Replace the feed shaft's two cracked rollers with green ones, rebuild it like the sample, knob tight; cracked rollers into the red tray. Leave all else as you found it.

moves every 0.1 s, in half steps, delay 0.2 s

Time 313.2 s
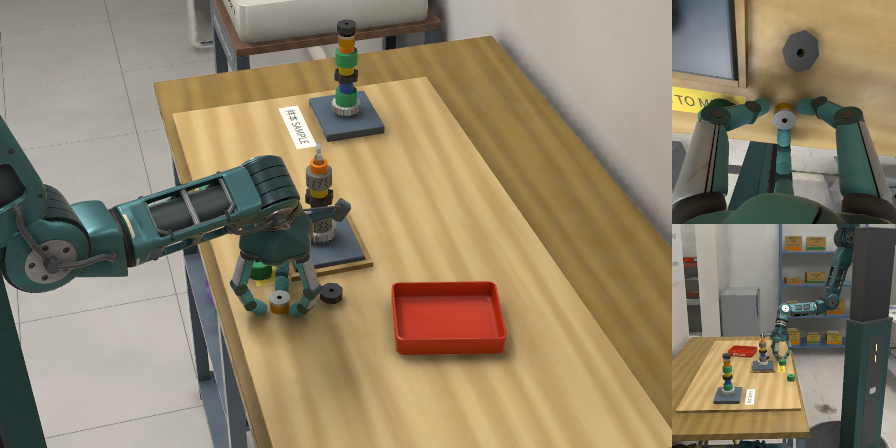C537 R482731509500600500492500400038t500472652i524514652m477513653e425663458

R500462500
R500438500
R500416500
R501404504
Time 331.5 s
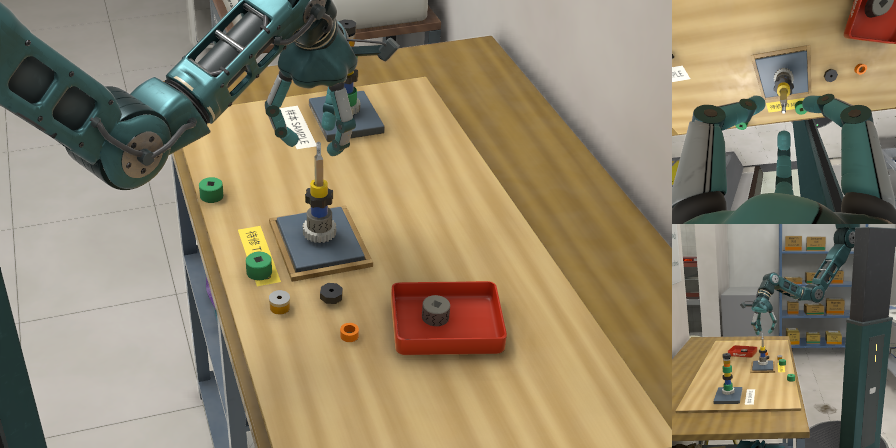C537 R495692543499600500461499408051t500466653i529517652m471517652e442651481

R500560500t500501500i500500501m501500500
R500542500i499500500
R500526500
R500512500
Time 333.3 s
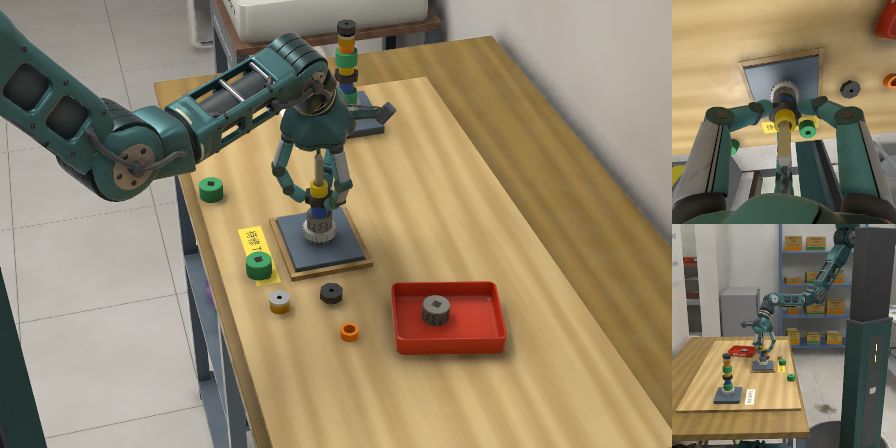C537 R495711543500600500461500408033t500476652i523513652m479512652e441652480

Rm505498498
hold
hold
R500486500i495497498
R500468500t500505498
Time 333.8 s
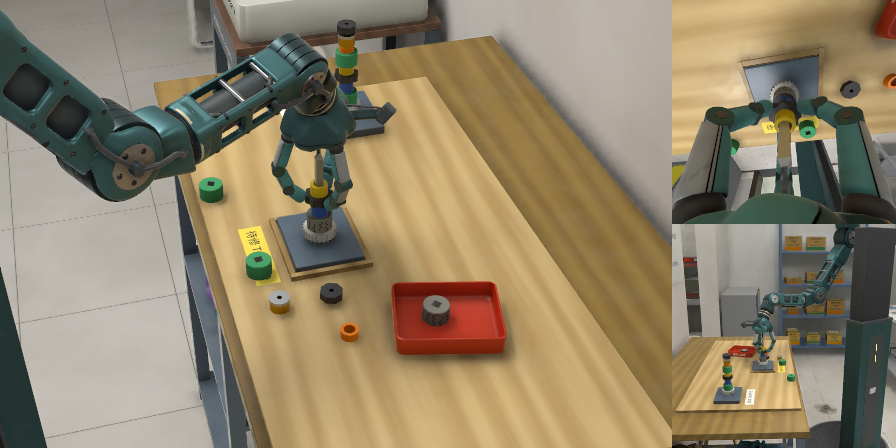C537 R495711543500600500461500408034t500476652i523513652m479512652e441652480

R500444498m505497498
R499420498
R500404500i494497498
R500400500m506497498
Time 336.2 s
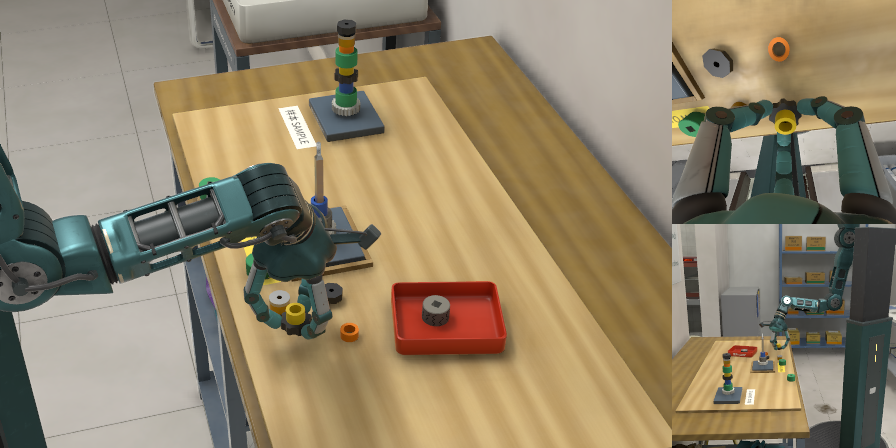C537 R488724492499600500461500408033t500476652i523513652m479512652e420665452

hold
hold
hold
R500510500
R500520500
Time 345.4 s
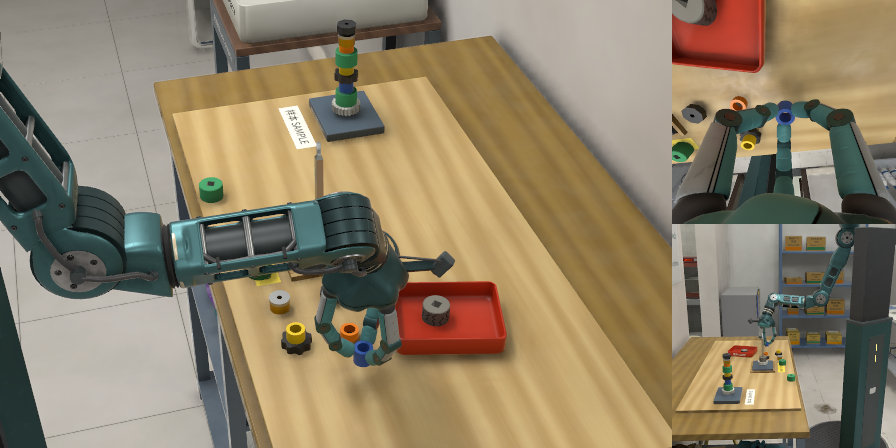C537 R509723478499600500461500408018t500484652i516509652m485509652e438660452

hold
R500510500
R500522500
R500524500
R500520500i493495497m506498498
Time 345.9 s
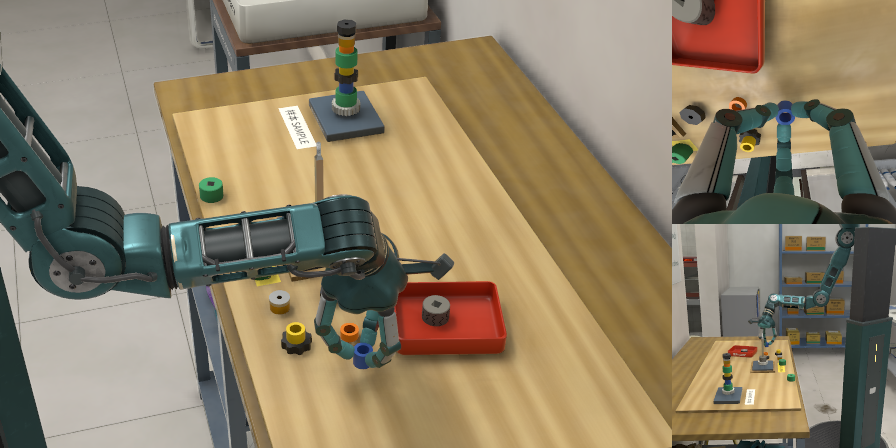C537 R509724478499600500461500408018t500484652i516509652m485509652e438660452

R500514500i493495497m506498498
R502510500t500504498i495496498m505498498
Rt500501499i498499499m502499499
Rt500499500i501500500m500500499
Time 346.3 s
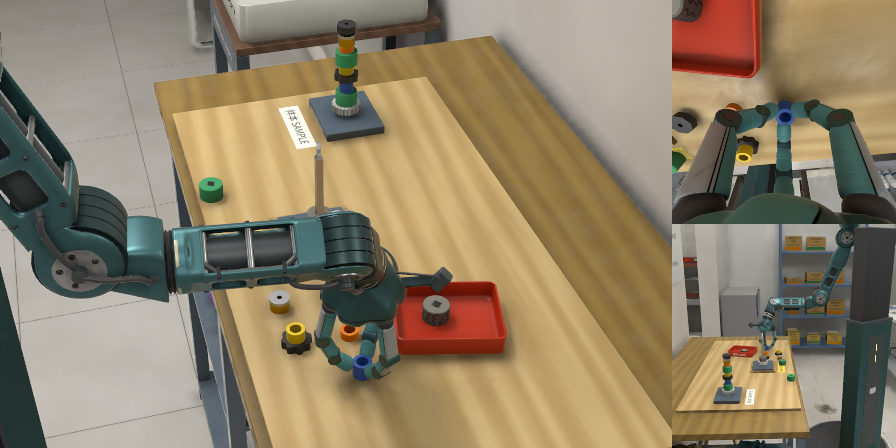C537 R509728478500600500461500408018t500484652i516509652m485509652e438660452

Rt500499500i501501500m499501500
Rt500498500i502501500m498501500
Rt500497500i502501500m498501500
Rt500493500i505503500m495503500
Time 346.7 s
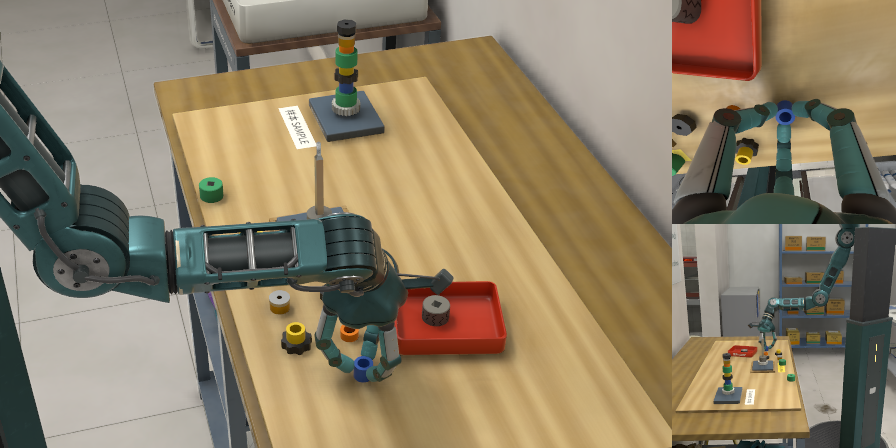C537 R509729478500600500461500408021t500482652i518510652m484509652e438660452

Ri504502500m495503500
hold
Rt500498500
R498496500500500498500t500496500i503502500m496502500
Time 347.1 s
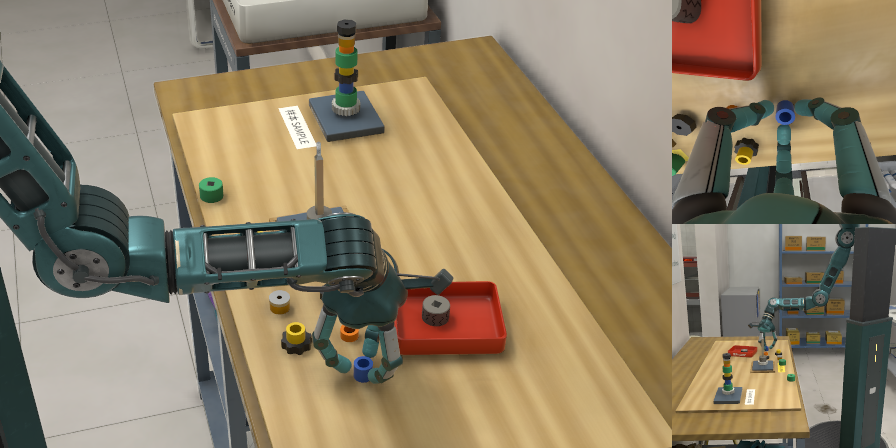C537 R509729478500600500461500408032t500475652i522513652m479512652e438660452

R498484500t500492500i507504500m493504500
R500464500501496496500
R500438500501494494500
R498418501502492492500
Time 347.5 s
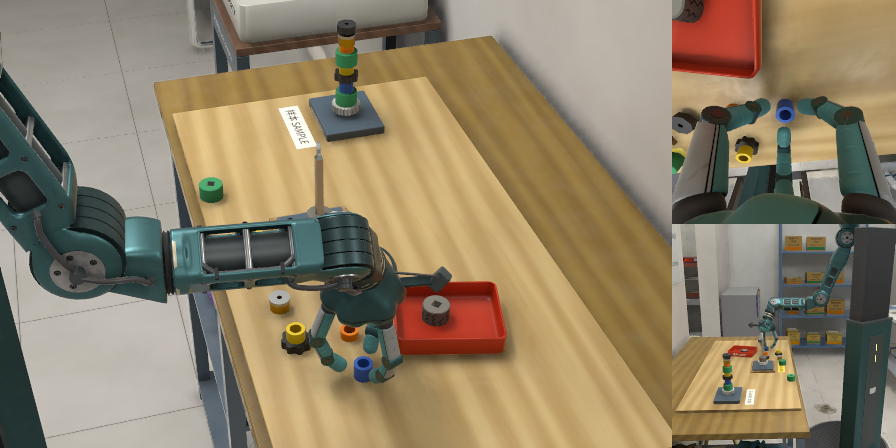C537 R509724479502600501463501407046t500468652i527516652m473516652e437661452

R497406505502492492500
R495400513504490491500
R492402525505488489500
R489406536503488488500
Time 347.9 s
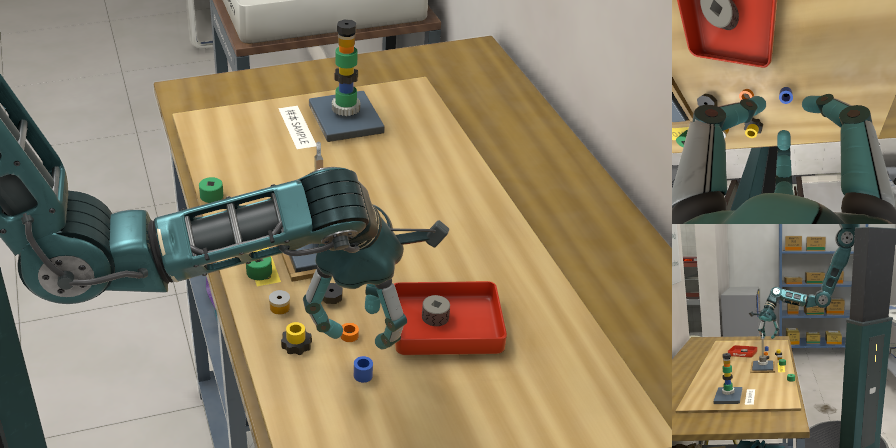C537 R509707479508600502468505405050t500467652i529517652m471516652e434661451

R486412550503488488500
R480424565505488489500
R477438577505488489500
R477454587505488489500
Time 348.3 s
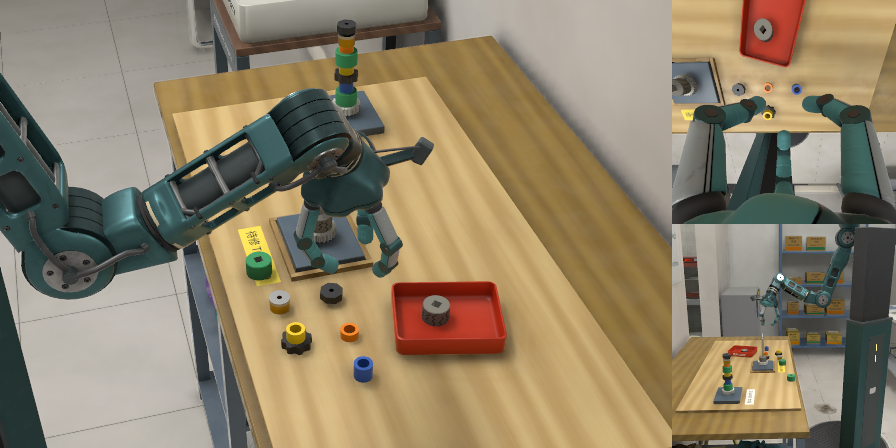C537 R506687489517598506477510403050t500467652i529517652m471516652e435661454

R476468593505488489500
R473480596505490489500
R472488600505490489500
R472496600504490491500
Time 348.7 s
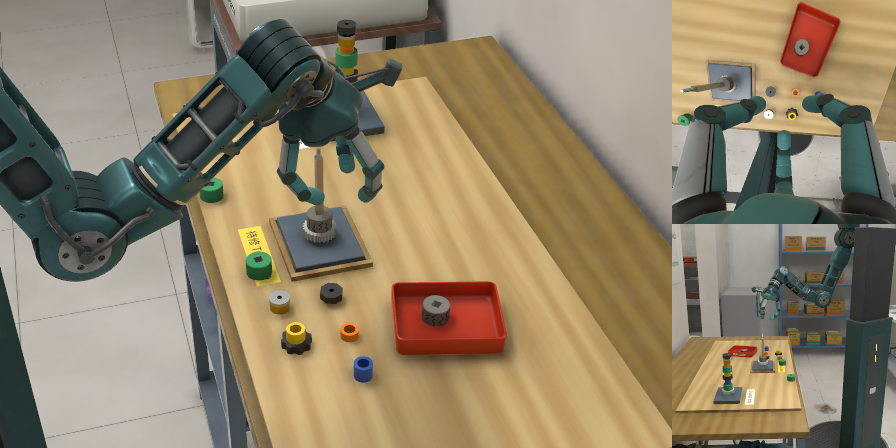C537 R501678508525596511487515402050t500467652i529517652m471516652e435660461

R472500598504492491500
R474504592504492491500
R477512577504492493500
R485530556503494495500
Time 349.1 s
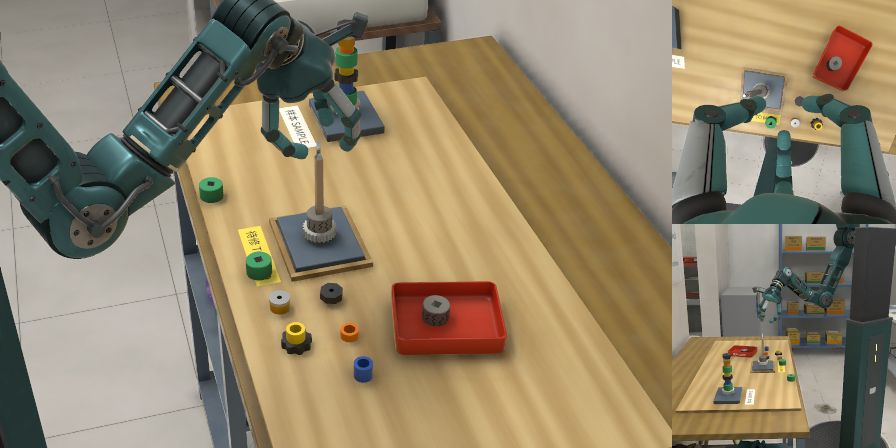C537 R495677531531594515495518402050t500467652i529517652m471516652e433659469

R493556531
R495580511
R498594501
R500602500
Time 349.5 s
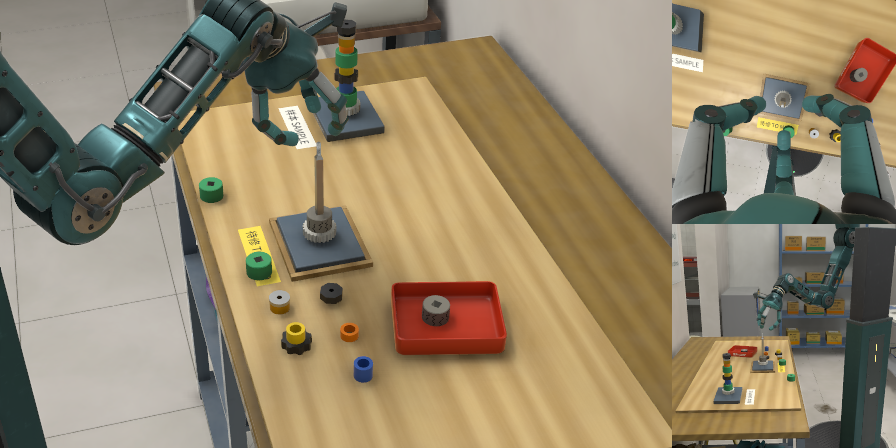C537 R493686542533593517499519402050t500467652i529517652m471516652e430660470

R500602500
R500596500
R500578500
R500558498
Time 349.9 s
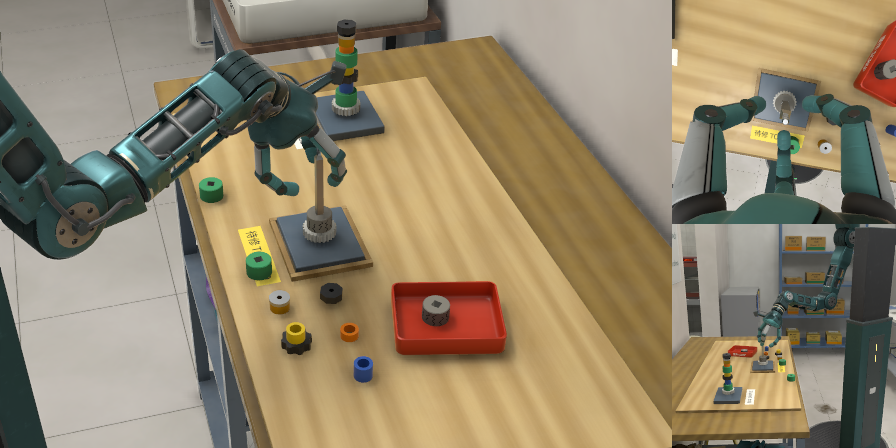C537 R493708542533593517499519402050t500467652i529517652m471516652e427661467

R500540498
R500524500
R500510500
hold
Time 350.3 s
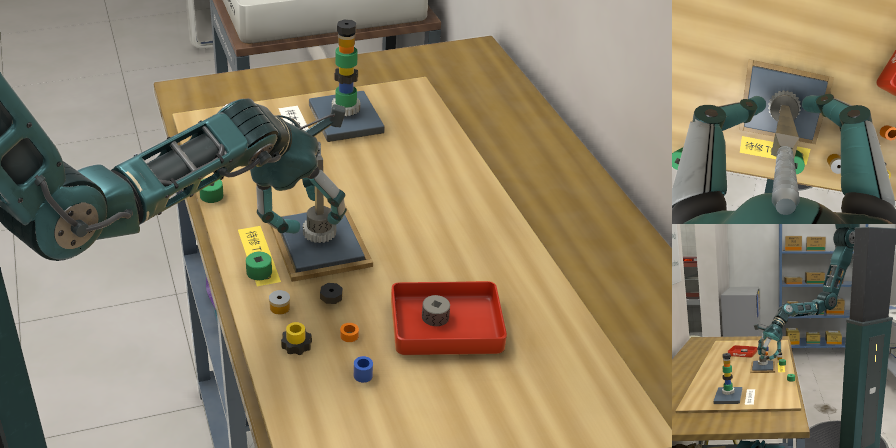C537 R493720542533593518499519402050t500467652i529517652m471517652e427661467

hold
Rt500504500i496498500m504498500
Rt500505500
Rt500505500i496497500m504498500
Rt500505500i496497500m504498500
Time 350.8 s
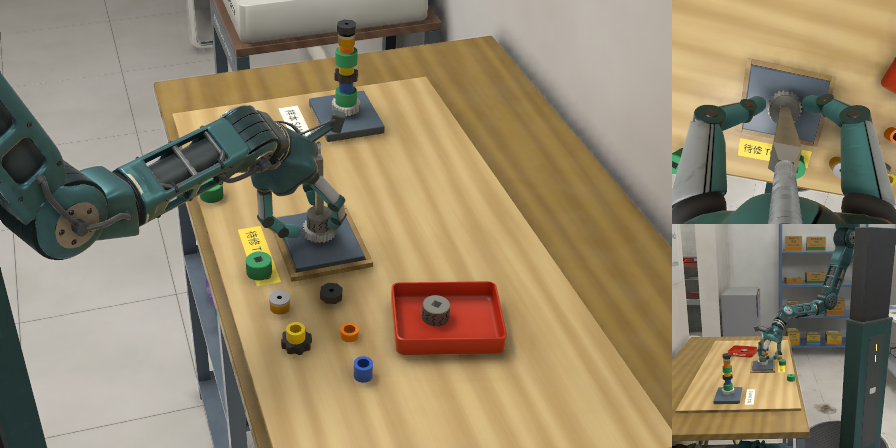C537 R493721542533593518499519402046t500469652i528516652m473516652e427661467

Rt500505500i496497500m504498500
Rt500499500i500500499m504498500
Rt500499499i500500499m504498500
Rm504498500
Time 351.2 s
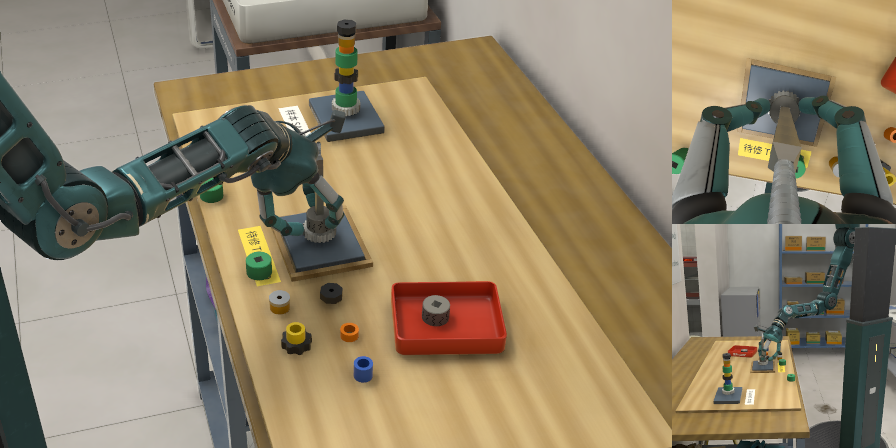C537 R493721542533593518499519402037t500473653i525514653m478513652e427661467

Rm504498500
Rm504498500
Rt500499500m504498500
Rm504498500
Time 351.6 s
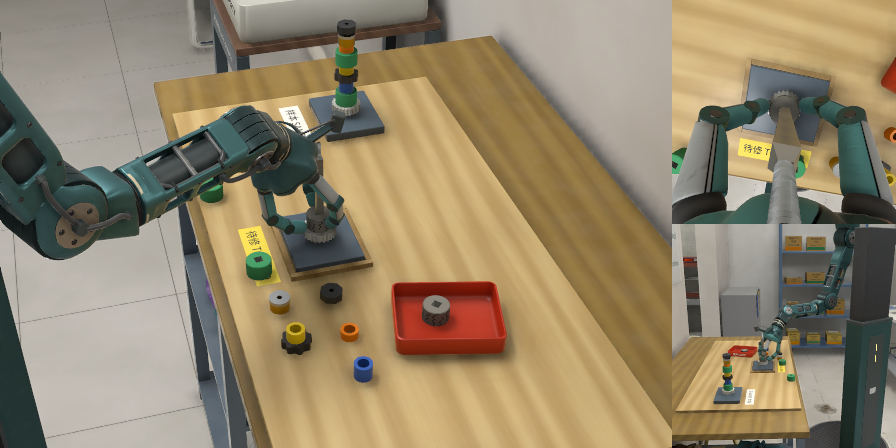C537 R493721542533593518499519402036t500471652i525515652m482510652e427661467

Rm505497500
Rm505497500
Rt500502499i497499499m503498498
Rt500505499i494496498m506497496
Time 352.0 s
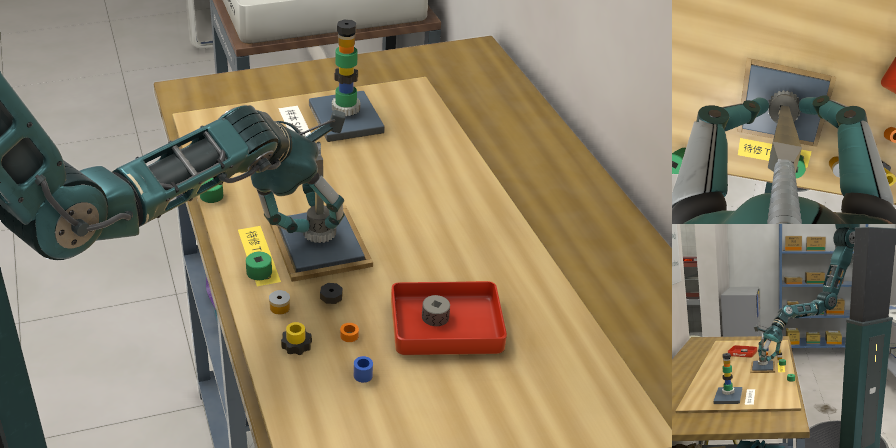C537 R493721542533593518499519402034t500470652i525515652m485509653e427661467

hold
Rt500505499i493496498m506496497
Rm507496497
Rt500505498i492496497m508496496
Ri493496498m506496497
R500494500
R500482500
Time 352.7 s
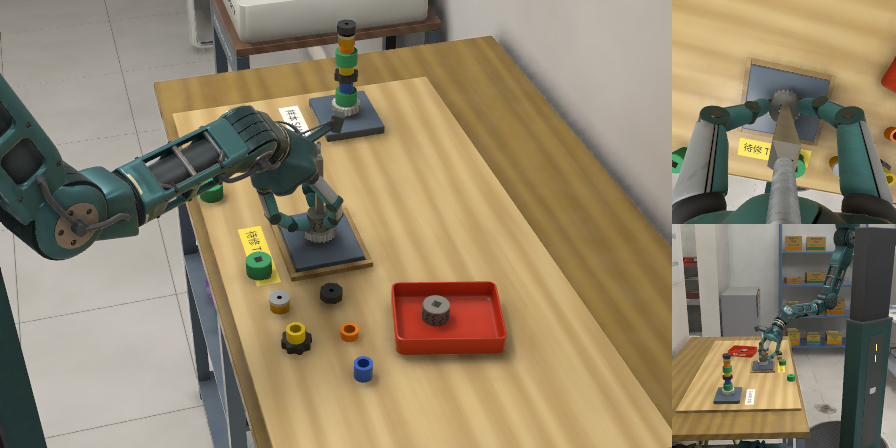C537 R493721541533593518499519402030t500472652i524514652m487508652e427661467

R500464502
R501436502
R502412500t500506498i491495496m508496496
R500398500i490495496m509495495
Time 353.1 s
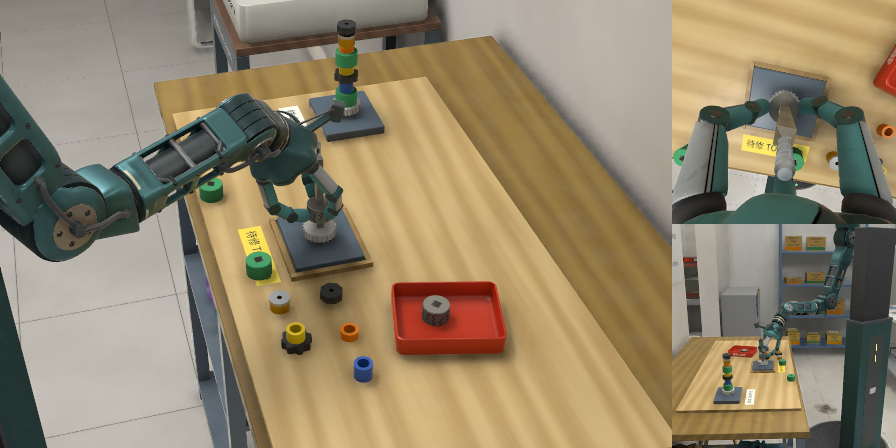C537 R493713542533593518499519402030t500472652i524514652m487508652e427661467

R500392502t500507498i490495496
R501392502i490495496
R502398500
R505416497t500507497i490495496m507496496
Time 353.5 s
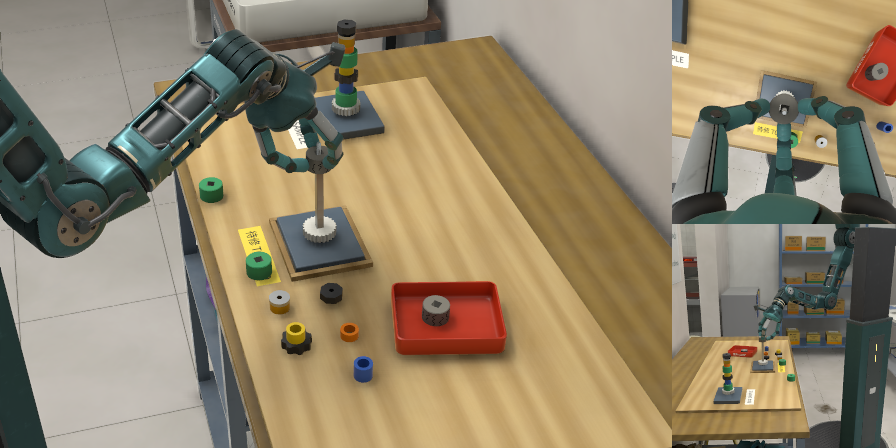C537 R493690542534592518499520402029t500472652i524514652m488507651e429660469

R516440485498500501500
R539468464497500503500t500506498i492496497m505497498
R562488447497500505500t500505499i493497498m503498499
R575498436496500507500
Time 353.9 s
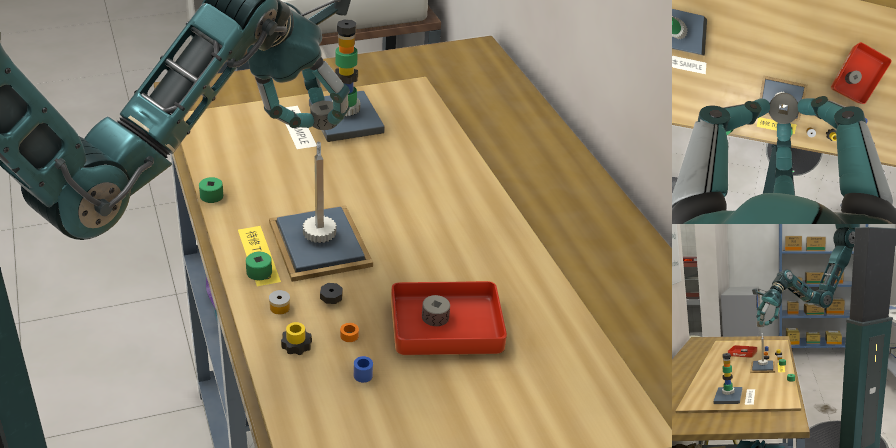C537 R497676538533593517499518402029t500472652i524514652m488507651e435658472

R580500431496500507500t500505498
R583502429497500505500
R582504431497500505500
R580506431496500507500
